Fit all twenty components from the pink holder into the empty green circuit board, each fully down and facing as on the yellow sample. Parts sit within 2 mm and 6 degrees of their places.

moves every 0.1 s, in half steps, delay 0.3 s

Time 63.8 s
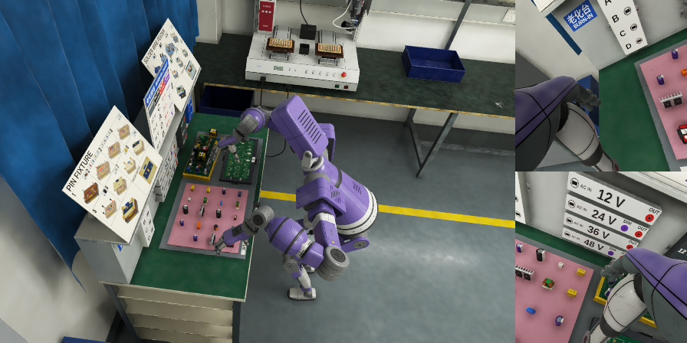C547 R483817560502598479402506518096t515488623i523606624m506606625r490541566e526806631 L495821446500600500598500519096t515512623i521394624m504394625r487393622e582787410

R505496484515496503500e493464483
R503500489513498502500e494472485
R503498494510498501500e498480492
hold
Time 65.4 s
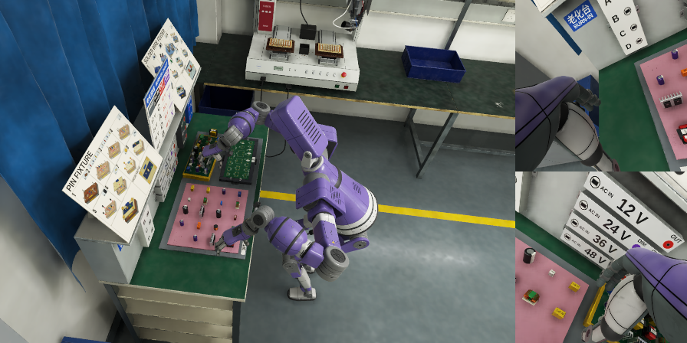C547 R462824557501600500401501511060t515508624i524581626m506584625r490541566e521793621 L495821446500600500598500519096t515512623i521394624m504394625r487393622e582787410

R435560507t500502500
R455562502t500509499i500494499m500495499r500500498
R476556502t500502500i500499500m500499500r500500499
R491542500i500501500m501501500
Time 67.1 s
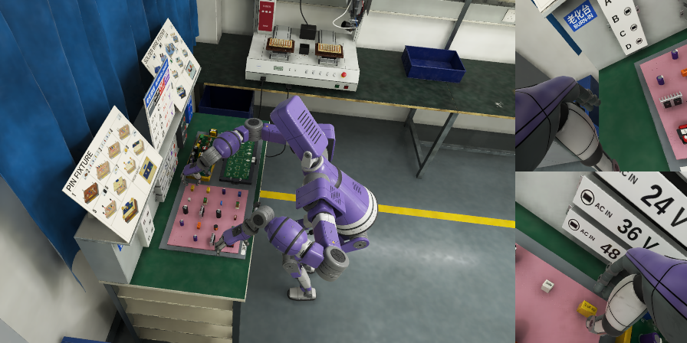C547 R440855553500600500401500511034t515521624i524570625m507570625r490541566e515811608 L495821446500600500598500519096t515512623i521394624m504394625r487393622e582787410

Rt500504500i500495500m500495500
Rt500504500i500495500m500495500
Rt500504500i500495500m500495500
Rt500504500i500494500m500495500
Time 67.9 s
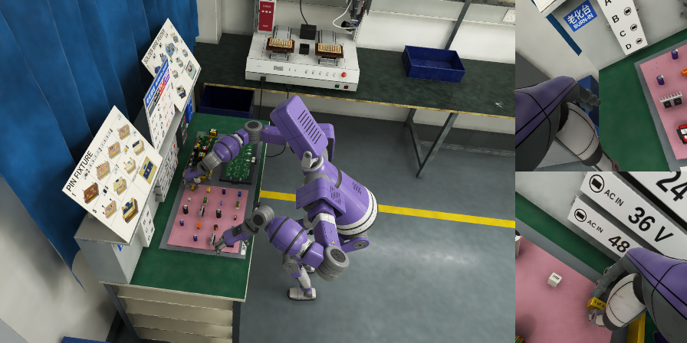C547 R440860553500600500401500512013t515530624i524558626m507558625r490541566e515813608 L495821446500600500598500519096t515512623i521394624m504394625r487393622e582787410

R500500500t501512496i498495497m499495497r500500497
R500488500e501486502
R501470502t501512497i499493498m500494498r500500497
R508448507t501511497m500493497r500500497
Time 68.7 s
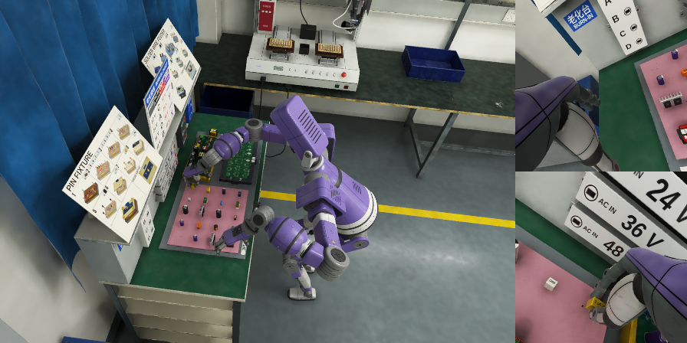C547 R441855553500600500401500512009t515533624i524556626m506556626r490541562e515810609 L495821446500600500598500519096t515512623i521394624m504394625r487393622e582787410

R583484571r500501497e554490589
R586492571501498497500e562496587
R588494572e568498581
R589500574r500501499e576500579
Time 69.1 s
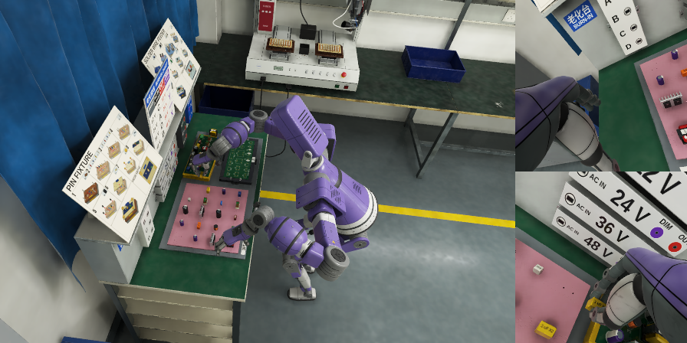C547 R453844564499600500401499512009t515532624i524556626m507556626r490541559e521805623 L495821446500600500598500519096t515512623i521394624m504394625r487393622e582787410

R586508571e582502573
R573526560
R556544547
R531554526
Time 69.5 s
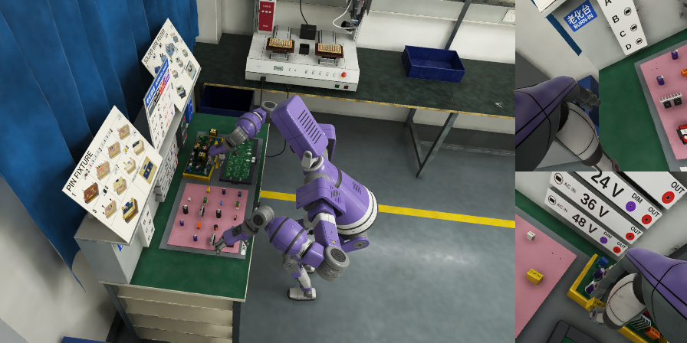C547 R472842579499600500401499511009t515532624i524556626m507556626r490542556e536805641 L495821446500600500598500519096t515512623i521394624m504394625r487393622e582787410

R510546510
R504528503
hold
R500502500
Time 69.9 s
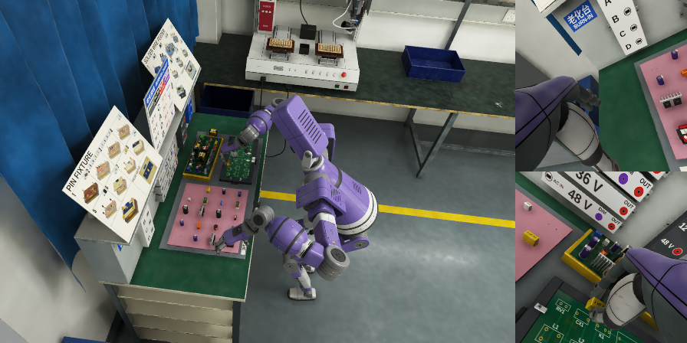C547 R484850589500600500401500511009t515532624i524556626m507556626r490543556e549808650 L495821446500600500598500519096t515512623i521394624m504394625r487393622e582787410

hold
hold
R496508497501502493500
R495516496501504486500
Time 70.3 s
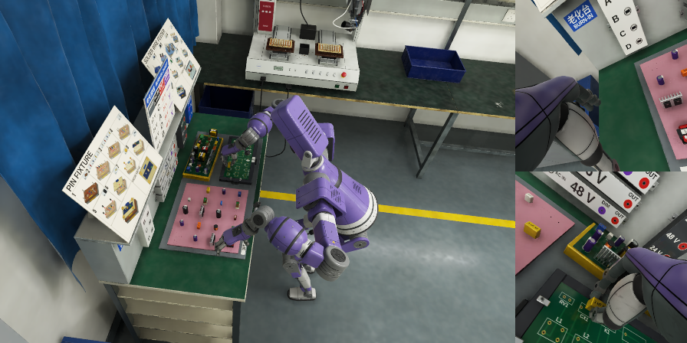C547 R484853589500600500401500511009t515532624i524556626m507556626r490543556e550809651 L495821446500600500598500519096t515512623i521394624m504394625r487393622e582787410

R495518496500504488500
R497512499500502496500
R501510502
R501510502
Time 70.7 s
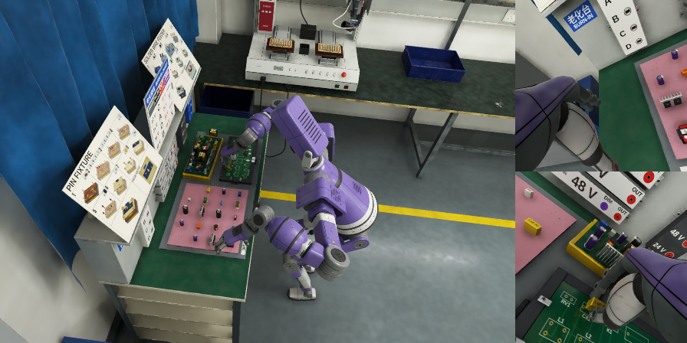C547 R484855589506600500401505512009t515532624i524556626m507556626r490543556e547810649 L495821446500600500598500519096t515512623i521394624m504394625r487393622e582787410

hold
R500504500
hold
hold
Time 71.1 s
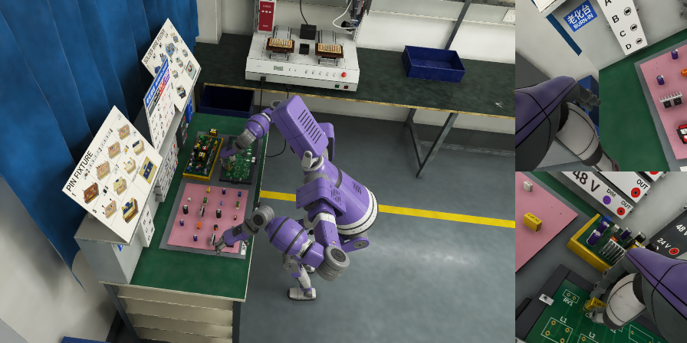C547 R484858589508600500401508513009t515532624i524556626m507556625r490543556e547811649 L495821446500600500598500519096t515512623i521394624m504394625r487393622e582787410

Rt501506499i499496499m500497499
Rt500499500i500499500m500499500
Ri500501500m500501500
Rt500499500i500502500m500502500
Rt500498500i500503500m500503500
Rt500497500i500503500m500503500
Rt500492500i500511500m500510500r500499504
Rt500488500i500514500m500514500r500499505
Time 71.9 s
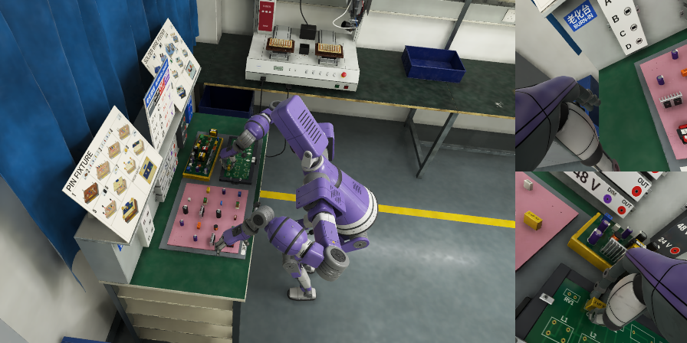C547 R484858589508600500401507513012t515530625i524557626m507558626r490543556e547811649 L495821446500600500598500519096t515512623i521394624m504394625r487393622e582787410

Rt500484500i499516500m500517500r500499505
Rt500483500i499517500m500517500r500499505
Ri500514499m499513499r500499505
Rt500495499
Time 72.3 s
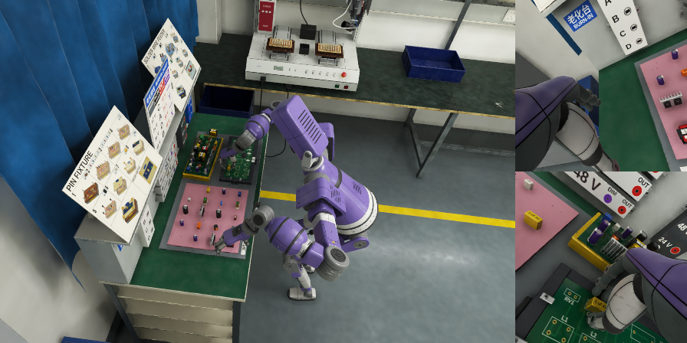C547 R484858589508600500401507513030t515523625i524567626m507568626r490542559e547811649 L495821446500600500598500519096t515512623i521394624m504394625r487393622e582787410

Rt500499500
Ri500501500m500501500r500500501
R498488501
R499468503
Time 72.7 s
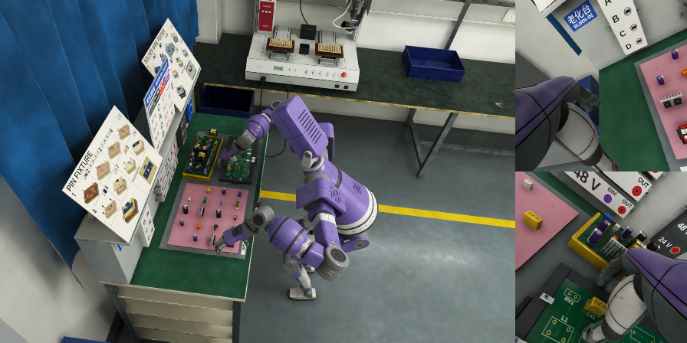C547 R484858589508600500401507513063t515507624i524585625m506585625r490540565e547811649 L495821446500600500598500519096t515512623i521394624m504394625r487393622e582787410

R495450516e509474509
R487442542e518470513
R476450568e531476519
R471466592499500503500
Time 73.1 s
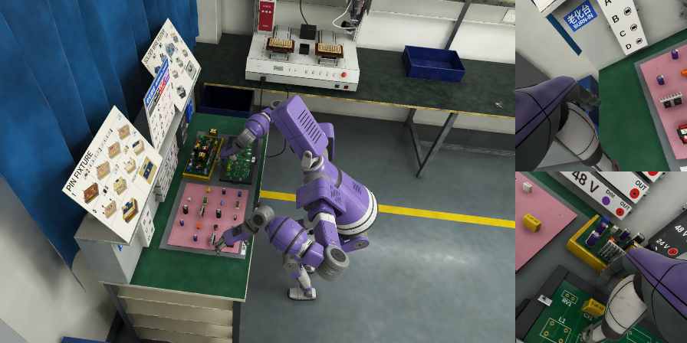C547 R483855589507600500401507513064t515507625i524586625m506586625r490540566e547810649 L495821446500600500598500519096t515512623i521394624m504394625r487393622e582787410

R466478604
R466488611500500504500
R466490611500500504500
R465492609500502504500
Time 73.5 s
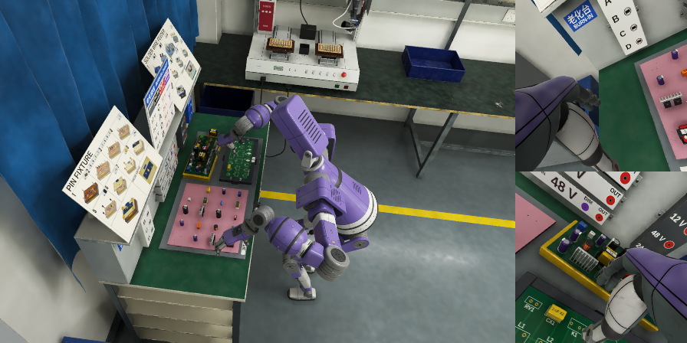C547 R479845602507600500401507513064t515507625i524586625m506586625r490540566e553805653 L495821446500600500598500519096t515512623i521394624m504394625r487393622e582787410

R465492609500502504500
R465492609501502506500
R465494609e503494501
R466496611500500504500e492494498
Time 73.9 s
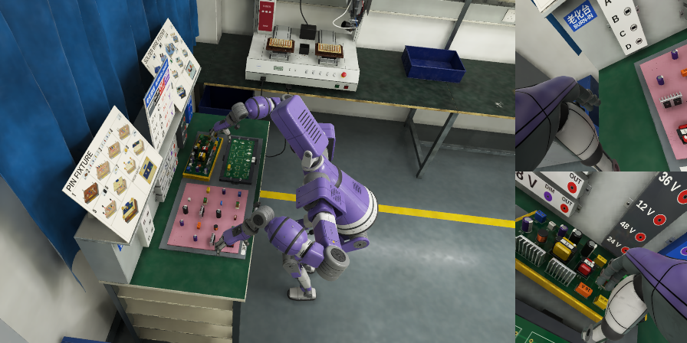C547 R471843626504600500401504513064t515507625i524586625m506586625r490540566e560805656 L495821446500600500598500519096t515512623i521394624m504394625r487393622e582787410

R467506601e483500494
R473526586502500503500e480508493
R480540562
R490546531
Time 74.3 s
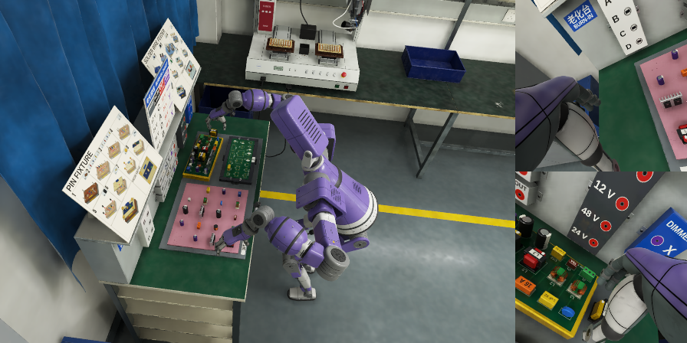C547 R464841649501600499401502514064t515507625i524586625m506586625r490540566e561804656 L495821446500600500598500519096t515512623i521394624m504394625r487393622e582787410

R496536509
R500518500
hold
hold
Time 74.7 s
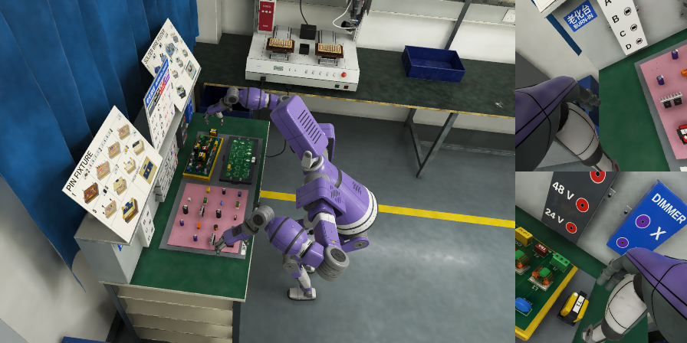C547 R459848663500600500401500514064t515507625i524586625m506586625r490540566e557807655 L495821446500600500598500519096t515512623i521394624m504394625r487393622e582787410

hold
hold
hold
R499500498
hold
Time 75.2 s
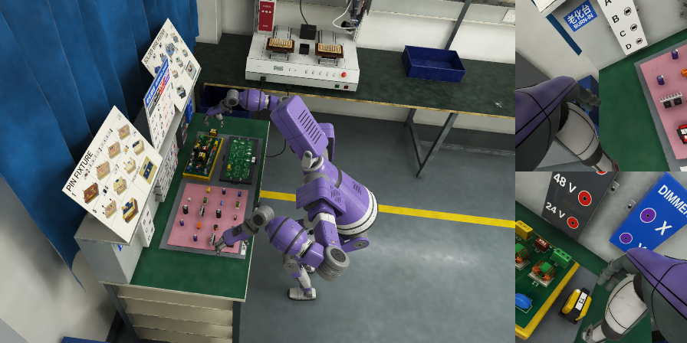C547 R459851663500600500401500514064t515507625i524586625m506586625r490540566e558807655 L495821446500600500598500519096t515512623i521394624m504394625r487393622e582787410

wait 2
R497518486t500504500i500495500m500495500
R494534473
R494536473i500495500m500495500
R497528483t500504500i500495500m500495500
R500518491i500495500m500495500
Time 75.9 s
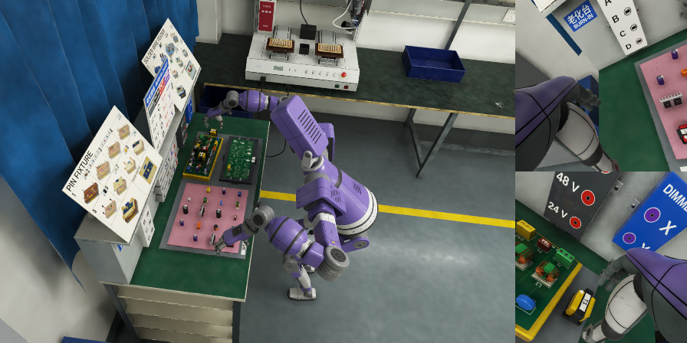C547 R459853661500600500401500514060t515509625i524584625m506584625r490540566e557808655 L495821446500600500598500519096t515512623i521394624m504394625r487393622e582787410

Rt500504500i500495500m500495500
Rt500504500i500495500m500495500
Rt500504500i500495500m500499500
Rt500504500i500495500m500501500
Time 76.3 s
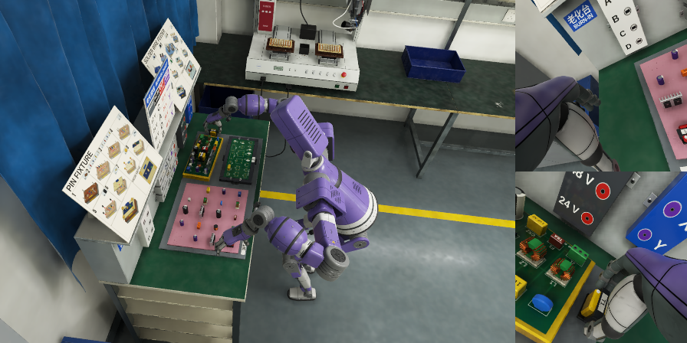C547 R458858657500600500401500514049t515513625i524578625m506577625r490540566e557810654 L495821446500600500598500519096t515512623i521394624m504394625r487393622e582787410

Rt500505500i499500500
Rt500504499i499498499m500497499
R501498502t500507499i499496499m500495499r500500498
R501486502t501510498i500493499m500493499r500500497
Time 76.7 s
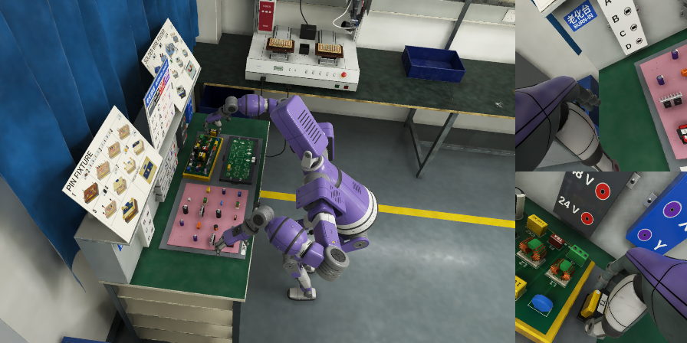C547 R458858657500600500401500514044t515517625i524574626m506576625r490540566e557810654 L495821446500600500598500519096t515512623i521394624m504394625r487393622e582787410

R500470500
R503450496t500511498i500494499m500493499r500500497
R509436491500498500500t500511498i499494499r500500497
R517434481500486500500
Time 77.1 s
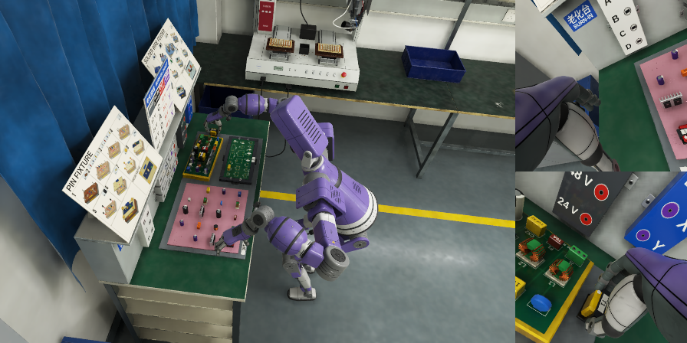C547 R458856658500600500401500514040t515518624i524572625m506575625r490540564e557810655 L495821446500600500598500519096t515512623i521394624m504394625r487393622e582787410

R528442473500472500500r500501497
R534456467500466500500
R538470465499462498500e531486510
R537484463499462498500t500512498r500501497
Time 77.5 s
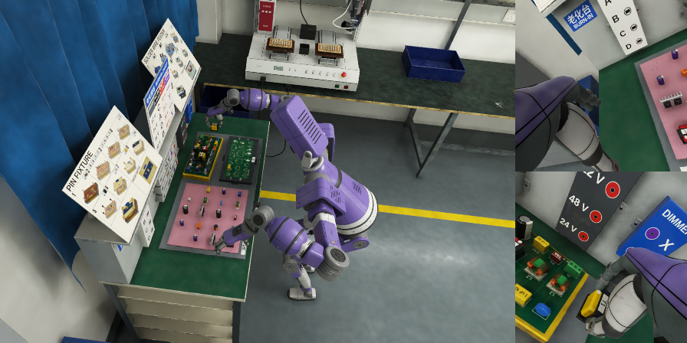C547 R461844655500600500400500507040t515518624i524572625m506574626r490540560e559807655 L495821446500600500598500519096t515512623i521394624m504394625r487393622e582787410

R534490467498462501500
R533494468497462499500
R530496472499462498500
R528498473500462500500
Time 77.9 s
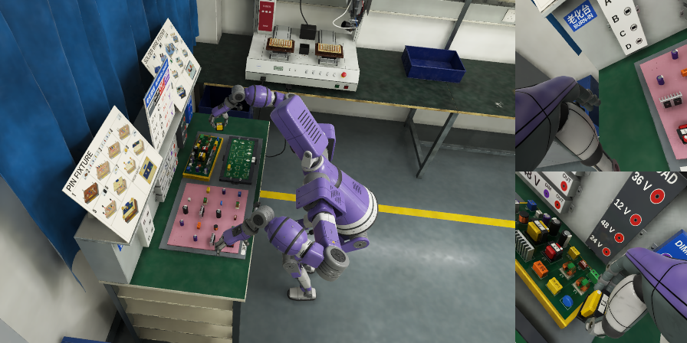C547 R469838647500600501402500480040t515518624i524572625m506574626r490542557e564804657 L495821446500600500598500519096t515512623i521394624m504394625r487393622e582787410

R527498474500464500500
R527498474499464498500
R527498474499462498500
R527498474500462500500
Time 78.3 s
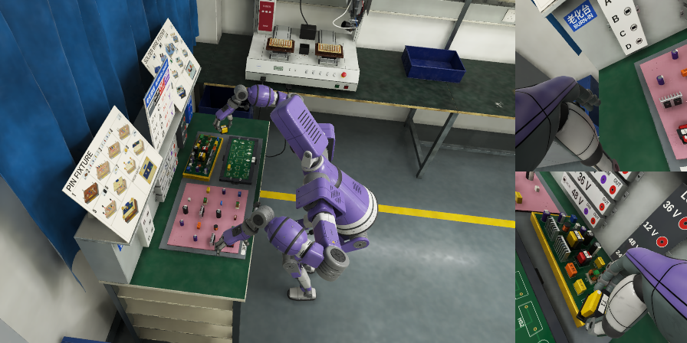C547 R475838641499600500412500453040t515518624i524572625m506574626r490542556e568804658 L495821446500600500598500519096t515512623i521394624m504394625r487393622e582787410

R526496476500464500500
R528496475499464498500
R528498473499462498500
R529498470499462498500
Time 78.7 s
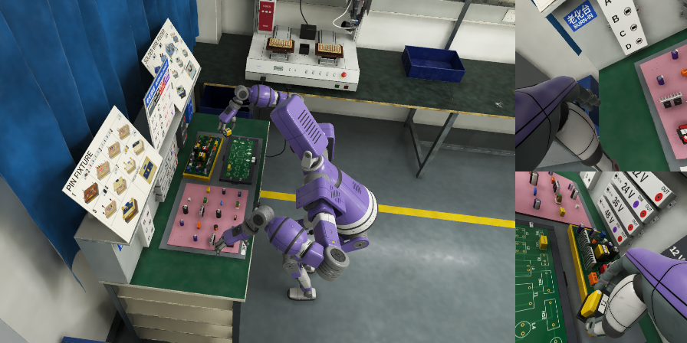C547 R481837636499600500428500431040t515518624i524572625m506574626r490542556e568805659 L495821446500600500598500519096t515512623i521394624m504394625r487393622e582787410

R529498470500462500500
R533500468500462500500
R536504466499464498500
R539514462499464498500e505498502
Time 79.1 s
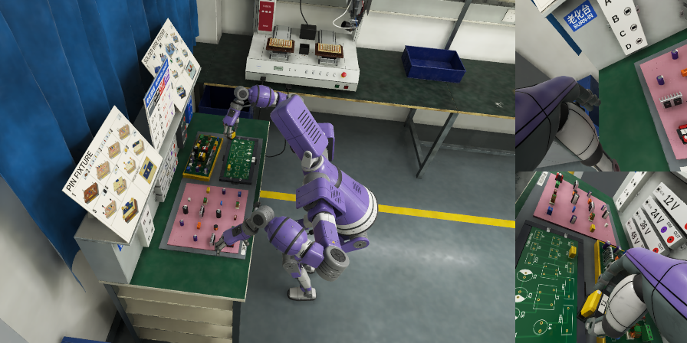C547 R487837630500600500450500414040t515518624i524572625m506574626r490542556e568805658 L495821446500600500598500519096t515512623i521394624m504394625r487393622e582787410

R539524462500464500500
R534542470500470500500
R524556477499478498500
R514554488499488498500
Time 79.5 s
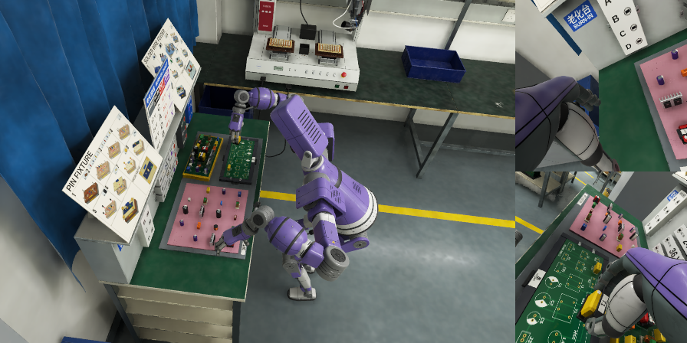C547 R495839622500600500475500403040t515518624i524572625m506574626r490542556e568805658 L495821446500600500598500519096t515512623i521394624m504394625r487393622e582787410

R506544494
R500524500
hold
R500500500
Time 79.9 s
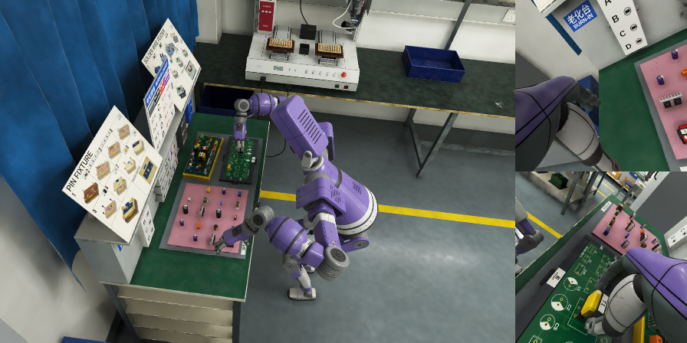C547 R499850618500600500489500401040t515518624i524572625m506575626r490542556e569807659 L495821446500600500598500519096t515512623i521394624m504394625r487393622e582787410

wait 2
R503502501498494505500
R504506503498490508500
R504508503
R500508500499498503500
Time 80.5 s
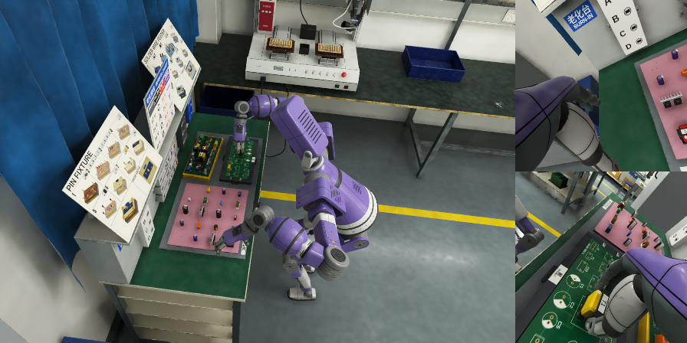C547 R499852618500600500489500401040t515518624i524572625m506575626r490542556e569808659 L495821446500600500598500519096t515512623i521394624m504394625r487393622e582787410

R500508500
R502510499
hold
hold
